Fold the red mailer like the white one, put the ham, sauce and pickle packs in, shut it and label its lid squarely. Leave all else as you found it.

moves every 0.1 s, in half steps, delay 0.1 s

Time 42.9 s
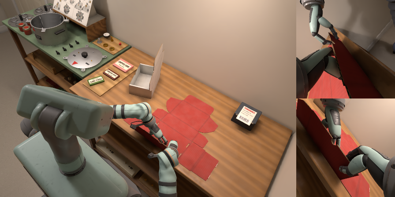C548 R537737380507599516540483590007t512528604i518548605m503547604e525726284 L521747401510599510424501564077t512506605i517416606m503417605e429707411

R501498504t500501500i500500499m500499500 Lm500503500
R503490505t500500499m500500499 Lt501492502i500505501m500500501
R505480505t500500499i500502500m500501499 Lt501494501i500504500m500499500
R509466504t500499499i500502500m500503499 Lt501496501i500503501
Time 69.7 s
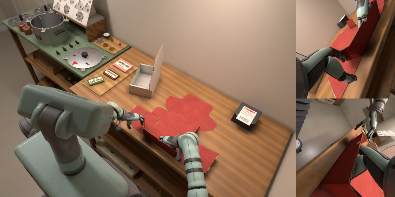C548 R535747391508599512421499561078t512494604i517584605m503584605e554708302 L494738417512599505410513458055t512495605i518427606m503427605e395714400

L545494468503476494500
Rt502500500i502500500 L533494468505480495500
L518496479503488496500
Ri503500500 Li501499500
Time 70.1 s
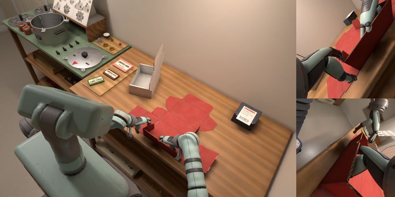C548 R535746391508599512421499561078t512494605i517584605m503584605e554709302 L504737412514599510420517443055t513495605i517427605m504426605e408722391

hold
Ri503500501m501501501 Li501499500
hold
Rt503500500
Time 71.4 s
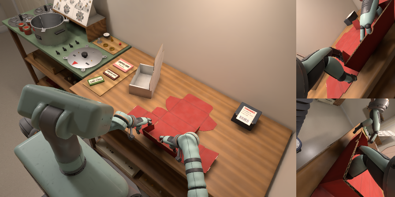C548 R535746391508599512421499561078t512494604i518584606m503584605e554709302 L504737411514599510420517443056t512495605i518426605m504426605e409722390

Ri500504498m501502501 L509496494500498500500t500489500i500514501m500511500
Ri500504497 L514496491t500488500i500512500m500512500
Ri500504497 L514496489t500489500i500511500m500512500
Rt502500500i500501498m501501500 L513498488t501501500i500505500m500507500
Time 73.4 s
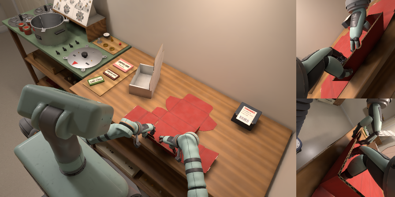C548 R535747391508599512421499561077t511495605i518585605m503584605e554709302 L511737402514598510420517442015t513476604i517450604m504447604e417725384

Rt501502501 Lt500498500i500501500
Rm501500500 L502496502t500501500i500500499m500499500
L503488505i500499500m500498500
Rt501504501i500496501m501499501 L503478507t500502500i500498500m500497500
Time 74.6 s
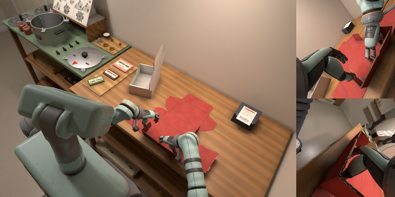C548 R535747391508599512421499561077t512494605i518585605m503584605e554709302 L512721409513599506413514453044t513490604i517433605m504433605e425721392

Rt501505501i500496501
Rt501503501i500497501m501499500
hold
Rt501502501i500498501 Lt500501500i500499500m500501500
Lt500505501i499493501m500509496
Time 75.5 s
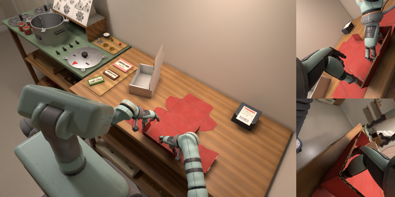C548 R535747391508599512421499561077t511495605i517585606m503584605e554708302 L512721409513599507413514453054t513504605i514416606m504459582e424721392

hold
Li500497499m500501496
hold
Rt501504501i500496501
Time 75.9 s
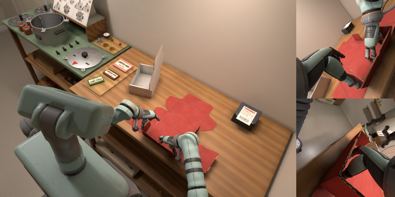C548 R535747391508599512421499561077t511495605i517585606m503584605e554708302 L512721409513599507413514453059t513510603i513413604m505463563e425721392

Rt501509502i500494501m501497501 Lm500500499
Ri500493501
hold
Rt501507501i500494501
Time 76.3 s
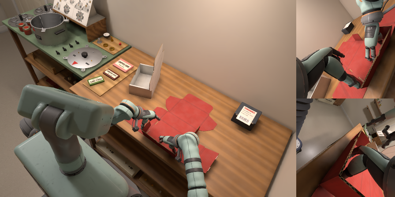C548 R535747391508599512421499561076t511496605i517585605m503584605e554709302 L512721409513599507413514453060t513510603i513412604m505463562e425721392

Rt501506501
Rt501504501i500496501m501499501
Rt501503501
Rt501502501i500497501
hold
Rt501501500m501500500
hold
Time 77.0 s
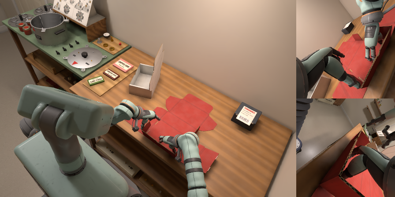C548 R535747391508599512421499561077t511495605i517585605m503584605e554709302 L512721409513599507413514453060t513510603i513412604m505463562e425721392

hold
Ri500498501
hold
Rt501501500
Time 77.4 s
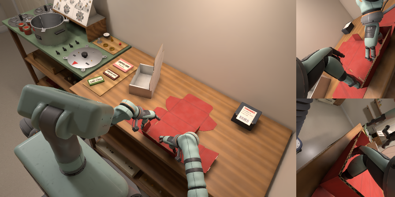C548 R535747391508599511421499561077t511495604i517585605m503584605e554708302 L512721409513599507413514453060t513510603i513412604m505463562e425721392

hold
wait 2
Rt501500501i501499500
hold
hold
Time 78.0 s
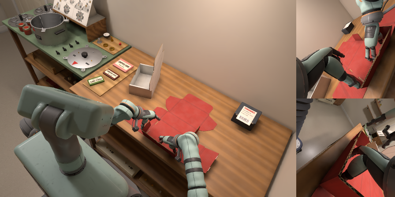C548 R535747391508599511421499561077t511494604i517584606m503584604e554708302 L512721409513599507413514453060t513510603i513412604m505463562e425721392

hold
Rt501501501
Rt501502501i500499500
Rt501503501
Rt501506501i500497500m500499501
Rt501507501i500496500m501498501
Rt502508502
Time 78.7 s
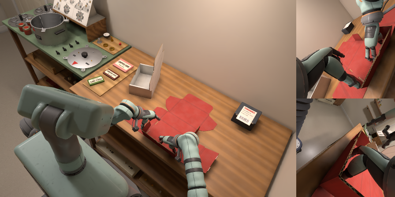C548 R535747391508599512421499561077t511494605i517583606m503584605e554709302 L512721409513599507413514453060t513510603i513412604m505463562e425721392

hold
Rt502506501
Rt501506501
Rt501508502i501496501
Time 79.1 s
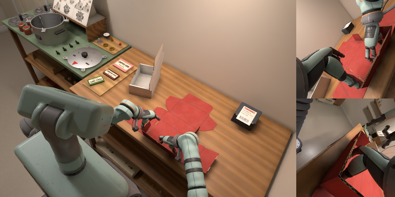C548 R535747391508599512421499561076t511495605i517583606m503584605e554708302 L512721409513599506413514453060t513510603i513412604m505463562e425721392

Rt501508502
Rt501506501i501498500
Rt501507501i500497500
Rt501508502i500496501
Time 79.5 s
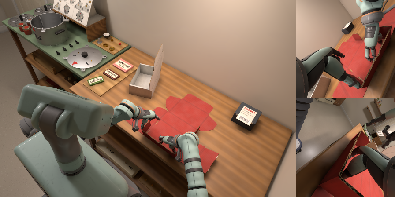C548 R535747391508599512421499561076t511495605i517583606m503584605e554708302 L512721409513599506413514453060t513510603i513412604m505463562e425721392

hold
Rt502506501i500497500
Rt502507501i500496500
Rt502508502
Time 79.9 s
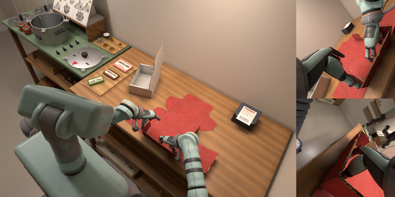C548 R535747391508599512421499561075t511495605i517583606m503584605e554709302 L512721409513599507413514453060t513510603i513412604m505463562e425721392

hold
Rt502506501i500497500
Rt501507501
Ri500496501
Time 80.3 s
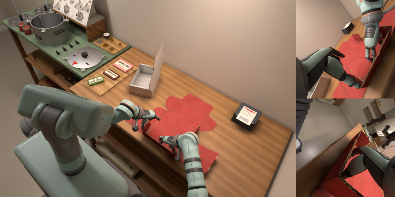C548 R535747391508599512421499561075t511495605i517583606m503584605e554709302 L512721409513599506413514453060t513510603i513412604m505463562e425721392

hold
Rt502506501i501497500
Rt502504501i501498500m501499501
Rt502503501i501499500
Rt502502501m500500501
Ri501500500
hold
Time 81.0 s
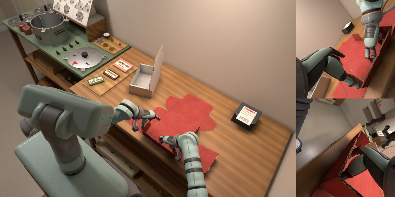C548 R535747391508599512421499561075t511495605i517583606m503584605e554709302 L512721409513599506413514453060t513510603i513412604m505463562e424721392

Rt501506501i500497500m501499500
Rt502508502i500496501m501498501
Rt502509502i500495501
Rt502508502i500496501
hold
Rt501508501i500495500
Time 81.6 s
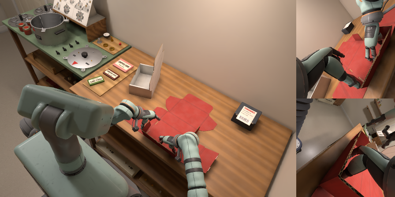C548 R535746391508599512421499561074t511496605i517582606m503584605e554709302 L512721409513599507413514453060t513510603i513412604m505463562e425721392

Rt501509501m500497500
hold
hold
Rt502507501i501497500m501498500
R502514498t502505501i501499500m501500501
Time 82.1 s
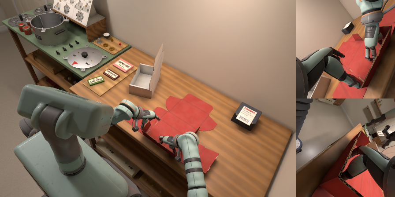C548 R535746391508599511421499561073t511496605i517581606m503583605e554708302 L512721409513599507413514453060t513510603i513412604m505463562e425721392

Rt502503501i501500500
Rt502502501
Ri501501499m500501500
Rt501501500
Rt501502500
Rt501503501i501500500
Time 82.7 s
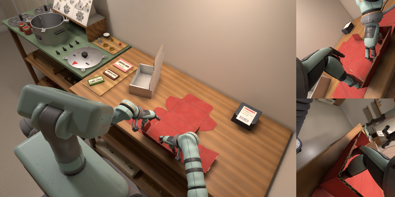C548 R535746391508599512421499561073t511496605i517582606m503582605e554708302 L512721409513599507413514453060t513510603i513412604m505463562e425721392

Rt502502501
Ri501501500
hold
Rt501503501i501499500m500500501
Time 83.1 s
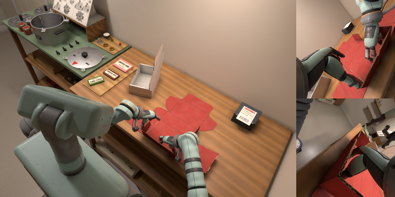C548 R535746391508599512421499561073t511496605i517583606m503583605e554708302 L512721409513599507413514453060t513510603i513412604m505463562e425721392

Rt501505501i501497501
Rt501506501i501496501m500499501
Rt501505501
Rt502506501
hold
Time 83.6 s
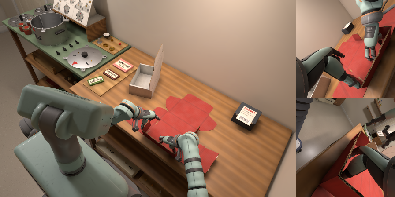C548 R535746391508599512421499561074t511496605i517583606m503583605e554708302 L512721409513599507413514453060t513510603i513412604m505463562e425721392

Rt502506501m500499500
Rt502505501
Rt502504501i501497500
Rt502503500i501498500m500500501
Rt501502500
Rt501501500i501499500m500501500
Rt501500500
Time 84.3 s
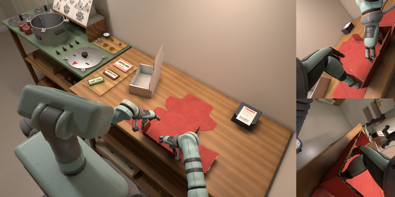C548 R535746391508599512421499561075t511496605i517584605m503583605e554708302 L512721409513599507413514453060t513510603i513412604m505463562e425721392

hold
hold
Ri501500500 L503502515502504502500t500491500i500506501
Rt502499500 L504506531506508503500t500487496i500511497
L506508544509512504500t500485489i500512492
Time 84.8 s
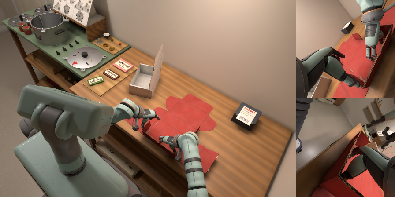C548 R535746391508599512421499561075t511496605i517584605m503583605e554708302 L512721411512599508412514456053t513506604i513416605m505463562e424720393

L508510554511514504500t500487488i500509489
L509512567513518505500t500490491i500509489
L510516573513520505500t500496496i500503494
L510516575513520505500t500498498i500503496
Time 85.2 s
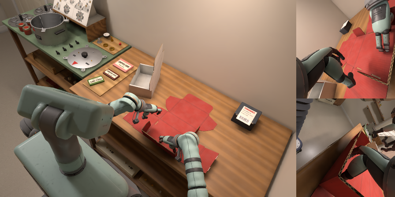C548 R535746391508599512421499561075t511496605i517584605m503583605e554708302 L514725427509598516406514470028t513489591i513431593m505463562e422714404

L509514577515522507500t500498499i500503498
L509516577515522507500t500496499i500501500
L512520576515520505500t500499500i500502500
L513530568513516505500t500498500i500503500
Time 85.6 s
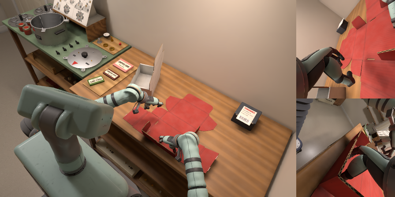C548 R535746391508599511421499561075t511496605i517584605m503583605e554708302 L516729444508596526401511488025t513486590i513433592m505463562e422706413

L515542558511514504500t501495499i501506498m500500498
L516552544t500501500i500501500m501500500
L515556527m500500501
L513550515502502500500i500497501m500500501
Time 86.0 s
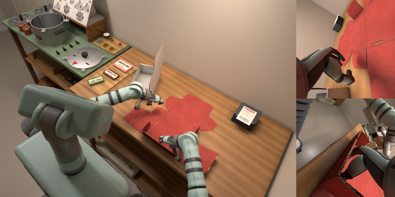C548 R535746391508599511421499561075t511496605i517584605m503583605e554708302 L519739455507595530401510494022t513485590i513436591m506464562e426704414

L513542509
L509536504i500499500
L504530499
L505520495
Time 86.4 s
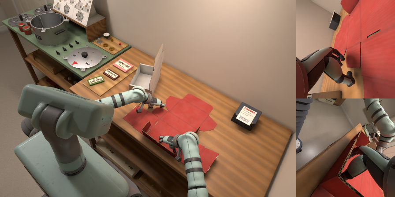C548 R535746391508599511421499561075t511496605i517584605m503583605e554708302 L522748457507595531401509495025t513487591i513434591m505464562e430705413

L508510491
L510504490
L512502490498500498500t502500500
L507496493499500494500
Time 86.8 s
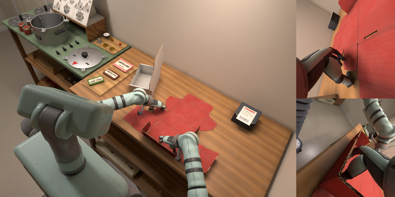C548 R535746391508599512421499561075t511496605i517584605m503583605e554708302 L524750455508595530401510495025t511487590i513434591m505463562e432706412

L503488496500500490500t503500500
L503478496501498484500
L503472494502498480500
L506468491500500478500t503499500
